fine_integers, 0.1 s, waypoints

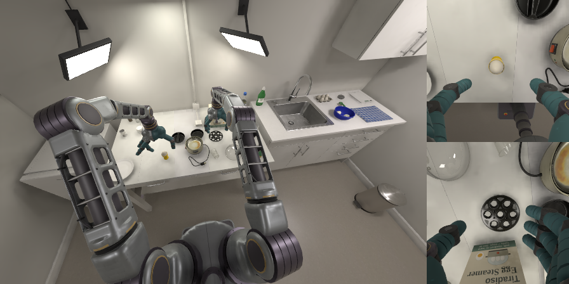R 917 -198 130, -3 -1 -100, 22 98 -1, 130, tips 0 -86 232, 37 72 234, 0 72 234, -37 72 234. L 758 266 157, -1 0 -100, 0 -100 0, 131, tips 0 88 232, 37 -164 207, 0 -72 235, -37 -164 207. Camera 56 -12 1041, 61 -11 -78, -17 -98 0
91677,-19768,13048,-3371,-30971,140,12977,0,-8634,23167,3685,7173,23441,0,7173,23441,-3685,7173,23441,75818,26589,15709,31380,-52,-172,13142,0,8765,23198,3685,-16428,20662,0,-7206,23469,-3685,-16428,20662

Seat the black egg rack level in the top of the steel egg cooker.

93210,-19020,12448,-3478,-31187,140,11293,0,-7177,23194,3685,6773,23441,0,6773,23441,-3685,6773,23441,75952,26665,15702,31418,3,-17,10633,0,7513,23194,3685,-16419,20671,0,-5659,23469,-3685,-16419,20671
